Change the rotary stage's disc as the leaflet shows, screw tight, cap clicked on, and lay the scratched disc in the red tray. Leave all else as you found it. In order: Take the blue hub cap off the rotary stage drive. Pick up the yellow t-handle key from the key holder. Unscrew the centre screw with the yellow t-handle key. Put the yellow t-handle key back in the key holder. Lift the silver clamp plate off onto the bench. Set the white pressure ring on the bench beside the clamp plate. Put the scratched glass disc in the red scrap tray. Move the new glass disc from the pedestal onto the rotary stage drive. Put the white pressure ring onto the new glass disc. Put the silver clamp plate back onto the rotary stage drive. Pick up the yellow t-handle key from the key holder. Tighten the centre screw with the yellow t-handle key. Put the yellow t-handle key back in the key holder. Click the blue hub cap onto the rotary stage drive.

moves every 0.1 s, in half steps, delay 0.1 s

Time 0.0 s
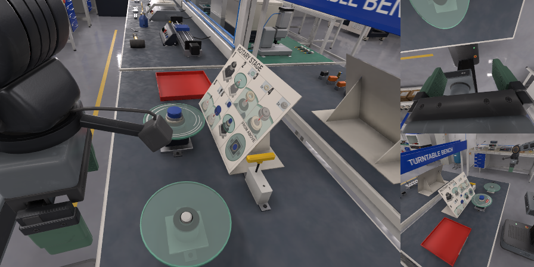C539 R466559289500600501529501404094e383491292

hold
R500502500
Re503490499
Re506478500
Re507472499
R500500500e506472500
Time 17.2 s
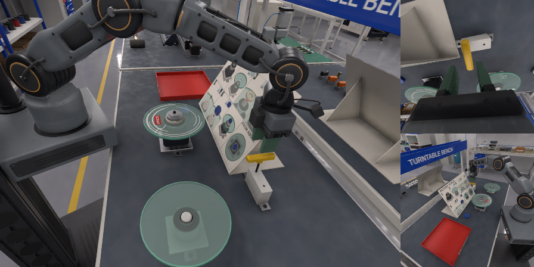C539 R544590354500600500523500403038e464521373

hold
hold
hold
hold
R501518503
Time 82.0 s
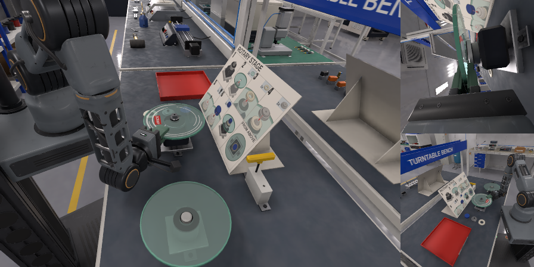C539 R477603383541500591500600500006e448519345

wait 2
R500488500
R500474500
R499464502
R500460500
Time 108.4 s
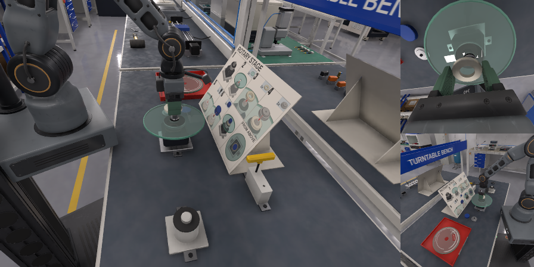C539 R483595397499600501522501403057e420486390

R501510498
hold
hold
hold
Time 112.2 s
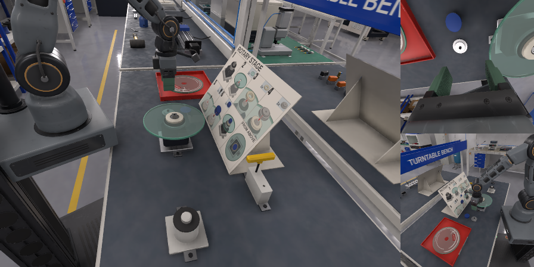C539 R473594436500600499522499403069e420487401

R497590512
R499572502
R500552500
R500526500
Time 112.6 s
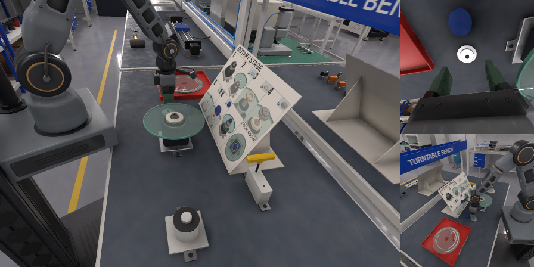C539 R472611440500600500522500403069e431494410

hold
hold
R500518500
R500538500
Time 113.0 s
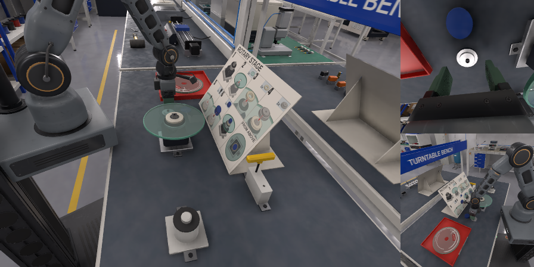C539 R472615440500600500522500403069e433495412

R500546500
R500542500
R500536500
R500528500
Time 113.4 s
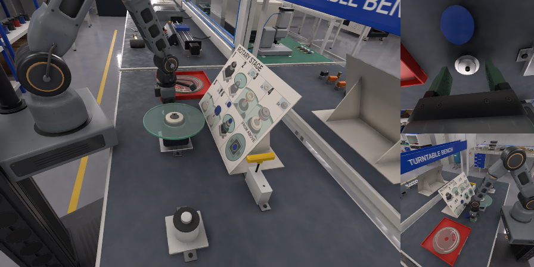C539 R472623440500600500522500403069e438500415

R500516500
hold
hold
R498500499500500500460
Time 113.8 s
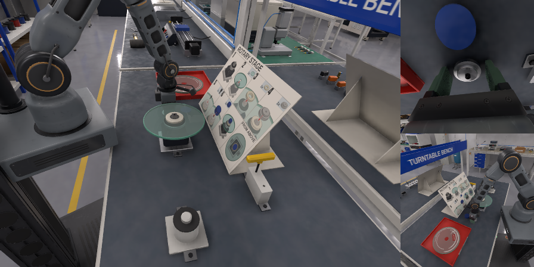C539 R472627440500600500522500403069e440502417

R498500499500500500460
R500500500500500500460
hold
R500500500500500500460
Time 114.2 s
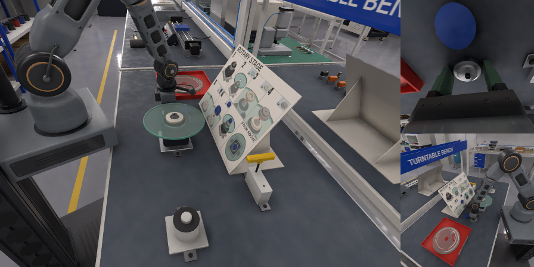C539 R472627440500600500522500403058e440502417

R500500500500500500460
R500500500500500500490
R500500500500500500490
R500500500500500500490
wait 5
R500478500
R500450500
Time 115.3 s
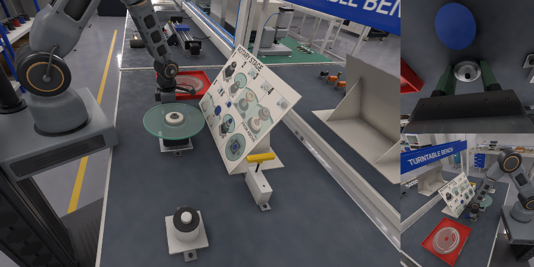C539 R472627440500600500522500403050e440502417

R501422498
R501404498
R501392496
R502394490
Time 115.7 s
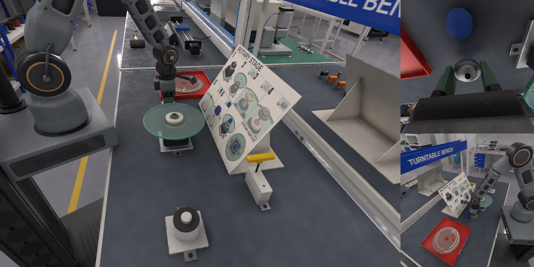C539 R472612440500600500522500403050e431494410

R510408465
R517428436
R523458410
R527484396
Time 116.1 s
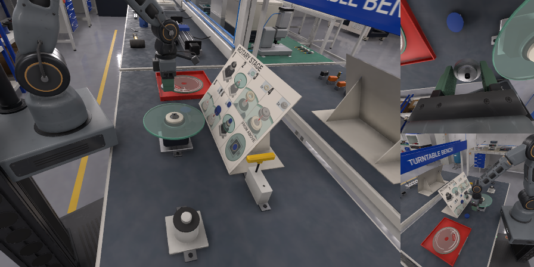C539 R474593433500600501523501403050e419487400

R528500393
R529504391
R527508396
R525514406
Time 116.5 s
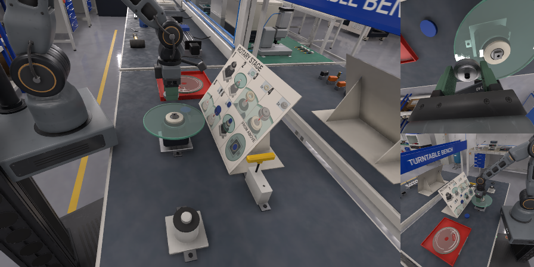C539 R480591411500600501522501403050e418486393

R517526438
R508534471
R504524491
R501510496498500499500
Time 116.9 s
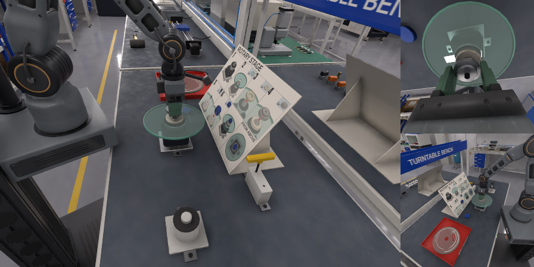C539 R483595397500600501522501403050e422487390

hold
hold
hold
R499502502
R499504502
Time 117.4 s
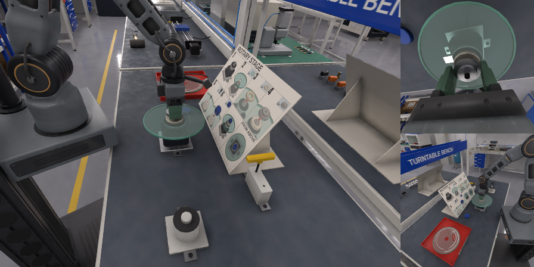C539 R483597397500600500522500403050e423487390

R500504500
R500504500
R500504500
R500504500
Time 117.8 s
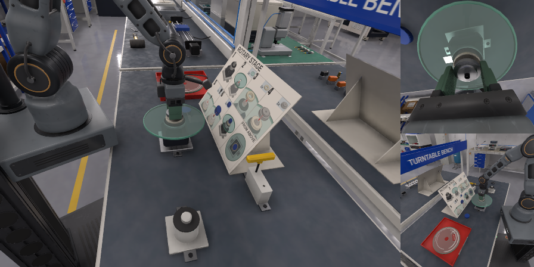C539 R483598397500600500522500403050e424487390

hold
R500504500
hold
R500504500
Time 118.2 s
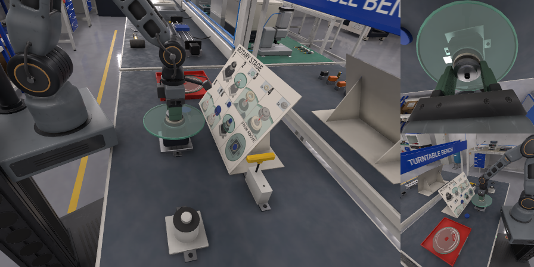C539 R483598397500600500522500403050e424488391

R500504500
hold
R500502500
R500504500500500500519
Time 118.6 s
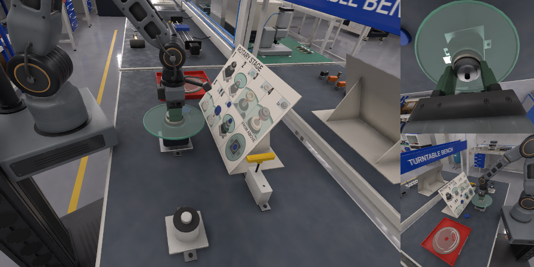C539 R483599397500600500522500403050e425488391

hold
hold
hold
hold
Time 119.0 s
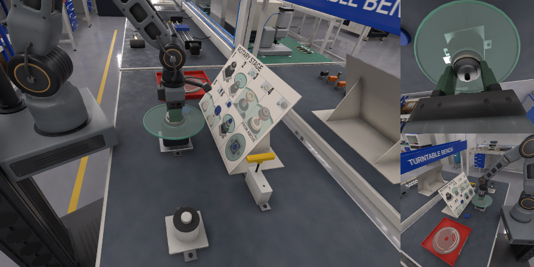C539 R483600397500600500522500403050e425488391

hold
hold
hold
hold
R500476500
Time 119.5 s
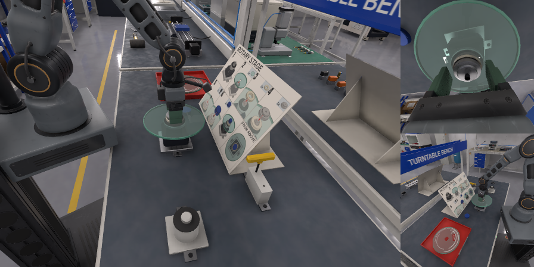C539 R483600397500600500522500403069e425488391

R503450497500500500469
R524438484
R548444467
R572466449
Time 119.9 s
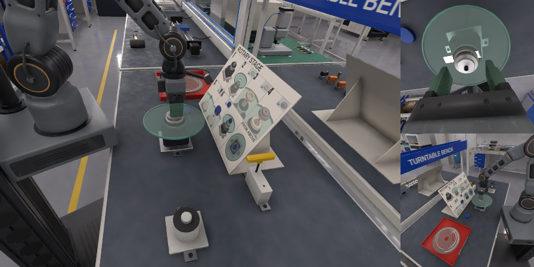C539 R485591396500600500523500403069e421486390

R587486440
R593498436
R595500435
R593498434
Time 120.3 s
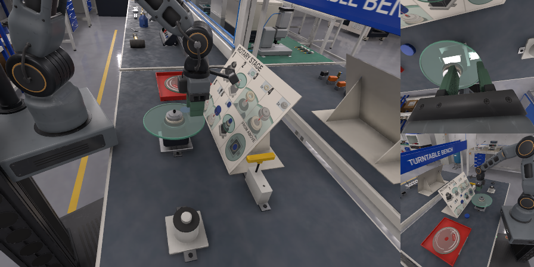C539 R502587384500600500523501403038e431490387

R594498432498498499500
R595498435
R595500435
R595500435
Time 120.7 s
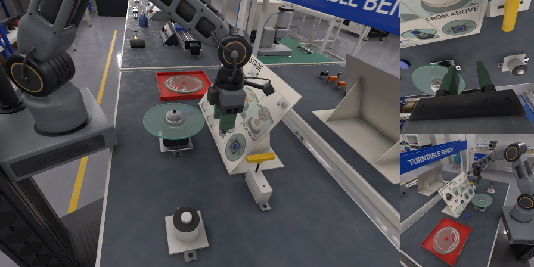C539 R522586370499600500524500403038e446500381

R591504435
R578528445
R559554461
R532564480
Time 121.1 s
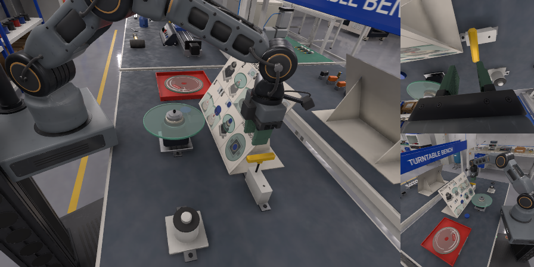C539 R541588356499600500524500403038e461516374

R511558494
R502548501
R500538500
R500522500
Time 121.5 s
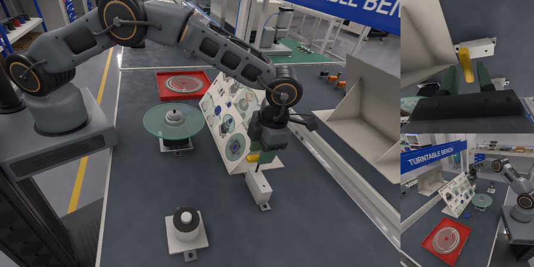C539 R545600354500600500524500403038e466524372

R500508500
hold
R499500502500500500462
hold
R500500500
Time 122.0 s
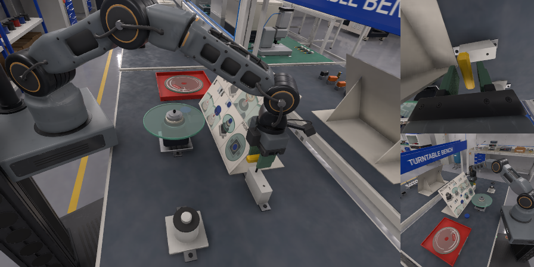C539 R545603354500600500524500403038e467525372

hold
hold
hold
hold
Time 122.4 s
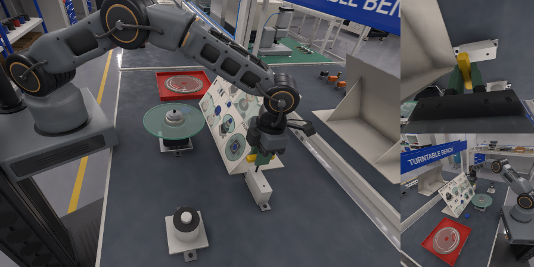C539 R545603354500600500524500403018e467525372

hold
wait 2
R500476500
R500452500
R500434500
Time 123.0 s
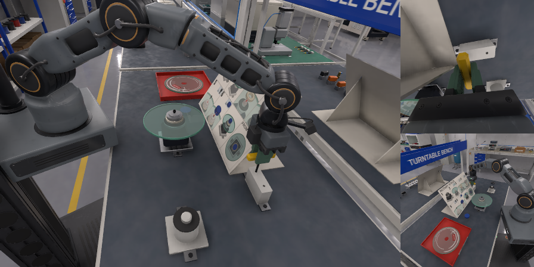C539 R545600354500600500524500403017e466525372

R499428502500498500500
R496420505500486500500
R488420508500474500500
R470434520500466500500
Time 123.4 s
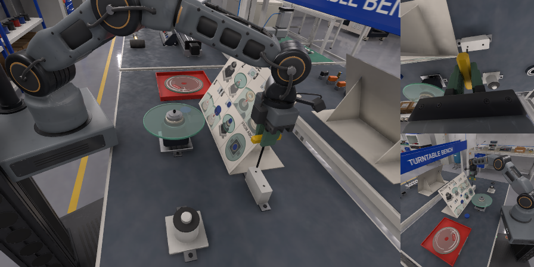C539 R544584354500600500530500405017e463519373

R452456533499464502500
R438472542499462502500
R432482546499462502500
R430484550502462501500
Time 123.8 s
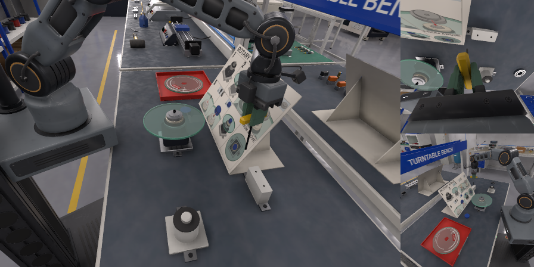C539 R534575362500600500555499416017e454507377

R430484550502462501500
R429484549499462502500
R429484549499464502500
R430484550500464500500
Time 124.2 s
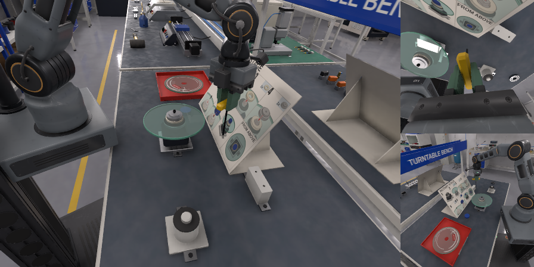C539 R519572372500600500576499435017e440495382

R430484550502462501500
R430484550501462503500
R429484549499462502500
R431484548499462502500
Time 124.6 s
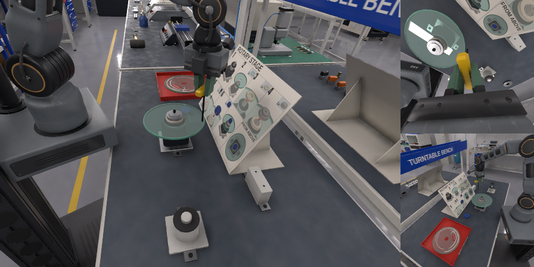C539 R504569383500600500591500458017e426488386

R430484550500462500500
R431484548502464501500
R436486545501466503500
R455494531499472502500
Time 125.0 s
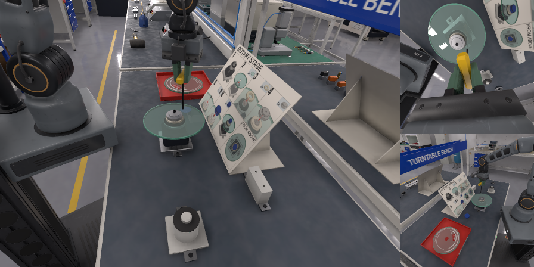C539 R489565393501600500599499484017e411484388

R475504518500472500500
R493506508500444500500
R499502502499420502500
R502500501499442502500
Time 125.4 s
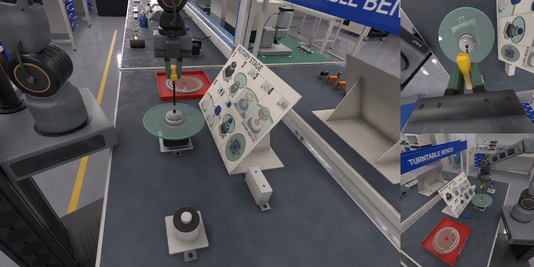C539 R484566396500600500598500519017e405484389

R502500501500478500500
hold
hold
R500508500
